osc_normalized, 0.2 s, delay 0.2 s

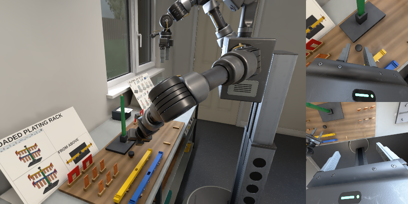R 454 -51 510, 0 0 -100, 0 -100 0, 110. L 526 289 130, 54 -41 -73, -78 -56 -27, 40. Base. Camera 195 1021 654, 28 -89 -36, -95 -30 1

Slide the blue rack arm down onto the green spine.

[0.000, 0.000, 0.000, 0.000, 0.000, 0.000, -1.00, -0.094, 0.156, -0.027, 0.127, 0.102, -0.162, 0.28, 0.000, 0.000, 0.000]
